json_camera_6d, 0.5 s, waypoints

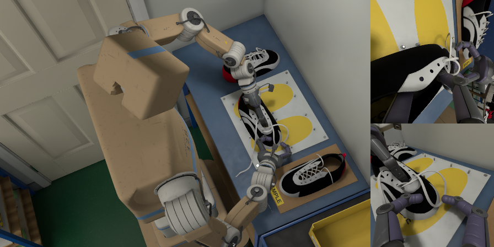R 347 63 1721, 36 -59 72, 92 37 -15, 34, tips 0 -26 130, 0 25 131. L 301 -4 1753, 39 83 40, 7 41 -91, 0, tips 0 6 147, 0 -6 148. Base. Camera 1660, -12 -41 -90
{"right": {"position": [0.347, 0.063, 1.721], "rotation": [0.180, -0.715, -0.675, 0.917, 0.371, -0.149], "gripper": 0.034, "thumb": [0.000, -0.026, 0.130], "index": [0.000, 0.025, 0.131]}, "left": {"position": [0.301, -0.004, 1.753], "rotation": [0.917, -0.385, -0.106, 0.067, 0.411, -0.909], "gripper": 0.000, "thumb": [0.000, 0.006, 0.147], "index": [0.000, -0.006, 0.148]}, "base": [0.000, 0.000, 0.000]}

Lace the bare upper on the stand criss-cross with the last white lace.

{"right": {"position": [0.348, 0.063, 1.723], "rotation": [0.176, -0.719, -0.672, 0.916, 0.370, -0.157], "gripper": 0.034, "thumb": [0.000, -0.026, 0.131], "index": [0.000, 0.025, 0.131]}, "left": {"position": [0.293, -0.016, 1.722], "rotation": [0.905, -0.424, 0.025, 0.192, 0.357, -0.914], "gripper": 0.000, "thumb": [0.000, -0.010, 0.139], "index": [0.000, 0.017, 0.135]}, "base": [0.000, 0.000, 0.000]}
